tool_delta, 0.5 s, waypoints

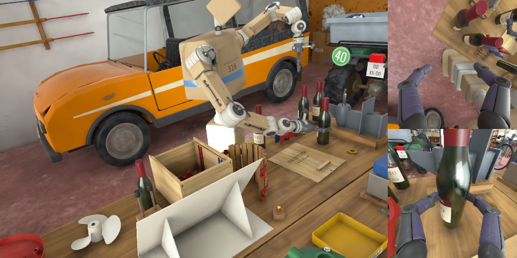R 554 636 1222, 93 24 29, 30 0 -96, 50, tips 0 -33 145, 0 34 146. L 562 439 1600, -4 98 -21, -35 -21 -91, 86, tips 0 52 146, 0 -51 147. Base. Camera 730, -6 42 91, 99 14 0

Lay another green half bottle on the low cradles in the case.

R542503458502505483485t500534487i500450476 L500500500500500500501t500500500i500499500 B500500500
